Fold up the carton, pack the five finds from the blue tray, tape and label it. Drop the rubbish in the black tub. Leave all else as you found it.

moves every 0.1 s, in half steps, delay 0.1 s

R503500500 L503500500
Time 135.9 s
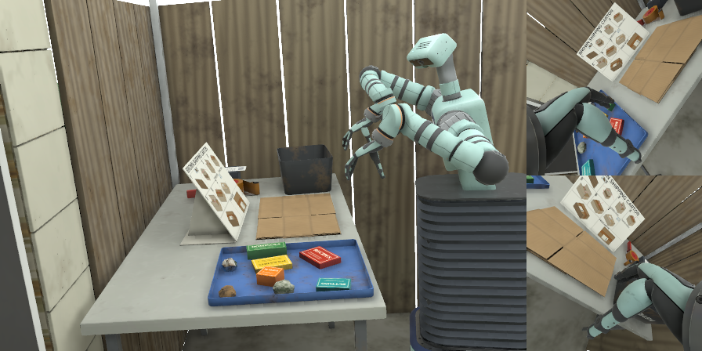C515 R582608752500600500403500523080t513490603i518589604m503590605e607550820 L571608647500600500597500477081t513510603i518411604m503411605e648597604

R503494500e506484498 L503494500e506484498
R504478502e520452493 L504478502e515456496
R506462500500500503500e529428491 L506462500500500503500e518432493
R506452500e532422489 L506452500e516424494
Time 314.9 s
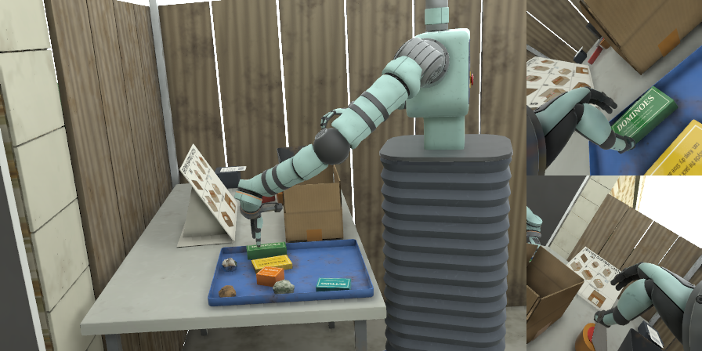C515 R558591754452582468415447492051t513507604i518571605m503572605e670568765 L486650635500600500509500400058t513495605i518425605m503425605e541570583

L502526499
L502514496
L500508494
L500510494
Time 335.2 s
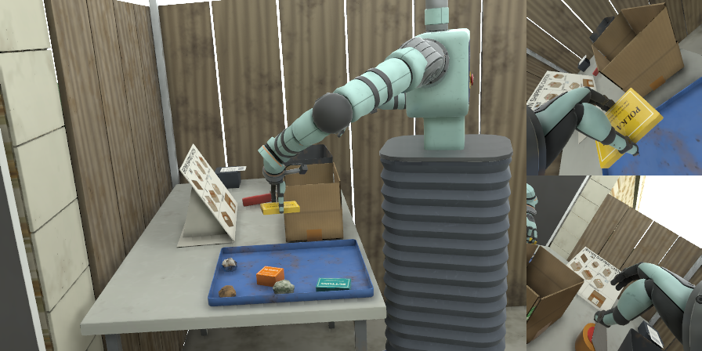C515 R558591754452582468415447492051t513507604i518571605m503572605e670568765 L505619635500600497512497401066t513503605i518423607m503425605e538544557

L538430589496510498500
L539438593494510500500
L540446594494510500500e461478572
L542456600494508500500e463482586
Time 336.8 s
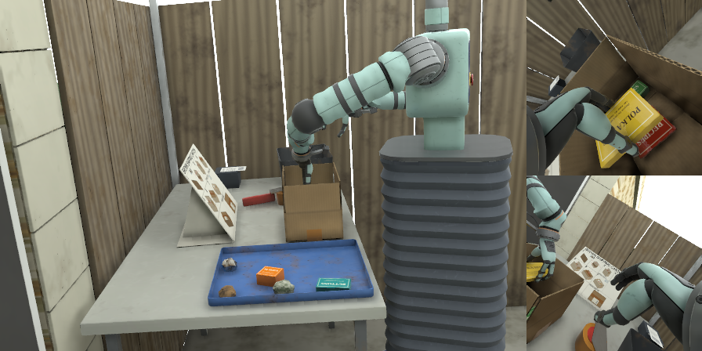C515 R558591754452582468415447492051t513507604i518571605m503572605e670568765 L529629691500598482497482402067t512503605i518423608m503425606e530555608

L499590496
L500568494
L500546494
L499530496
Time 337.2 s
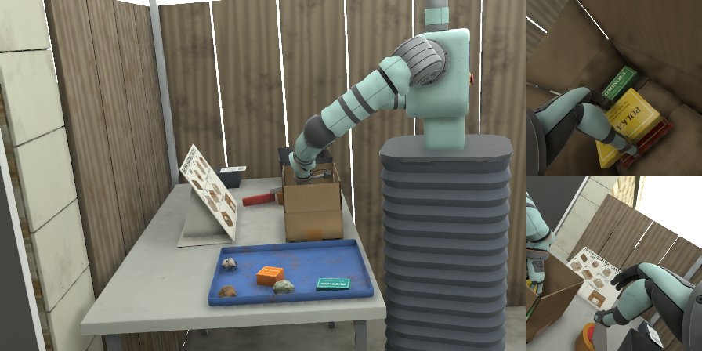C515 R558591754452582468415447492051t513507604i518571605m503572605e670568765 L530647691500598483497483402067t512503605i518423608m503425606e537566613

L500518497
hold
L500502497
hold
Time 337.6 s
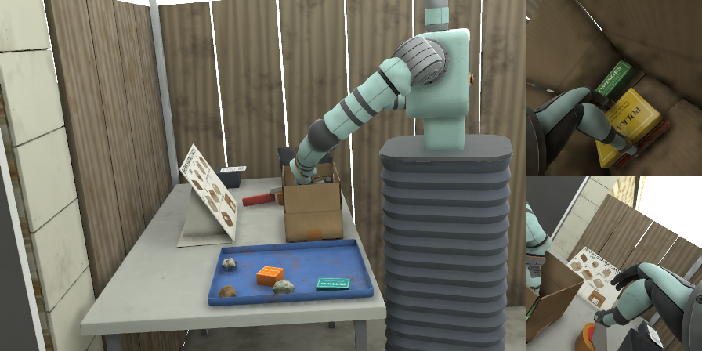C515 R558591754452582468415447492051t513507604i518571605m503572605e670568765 L529652691500599483497483402067t512503605i518423608m503425606e539568614

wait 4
L500500497
hold
hold
Lt500489501i499504500m500508499
Lt500496501i500501500m500503500
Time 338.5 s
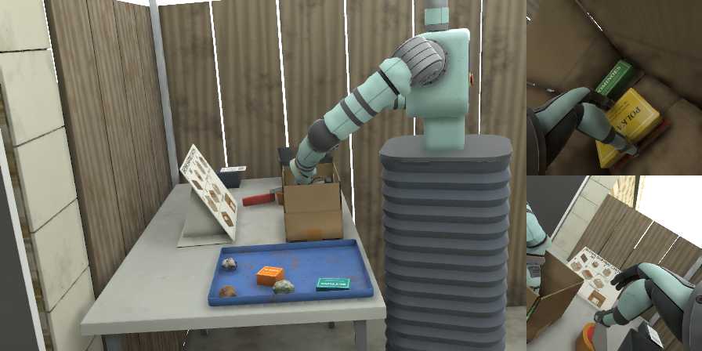C515 R558591754452582468415447492051t513507604i518571605m503572605e670568765 L529652691500599483497483402067t513503605i518423608m503425606e539568614

Lt500501500i500499500m500499500
Lt500502500i501498500m500499500
Lt500501500i500498500m500498500
Li500499500
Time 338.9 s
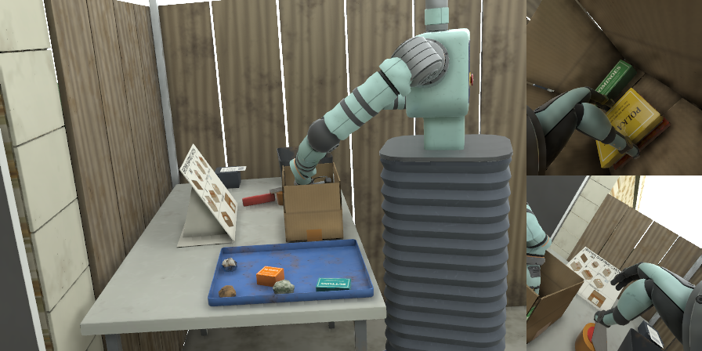C515 R558591754452582468415447492051t513507604i518571605m503572605e670568765 L529652691500599483497483402071t513505605i518421607m503424606e539568614

Li500498500m500497500
Li500496499m500492500
Lt500501500i500495499m500491500
Lt500502500i500495499
Li500496499
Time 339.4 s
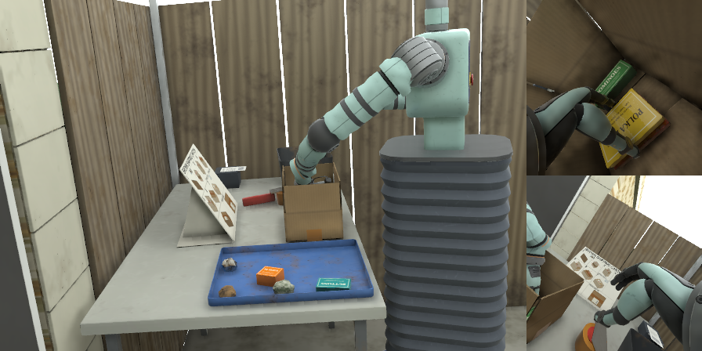C515 R558591754452582468415447492051t513507604i518571605m503572605e670568765 L529652691500599483497483402075t513506605i518419607m503417606e539568614

Li500497499
hold
hold
L502498499
L502480499
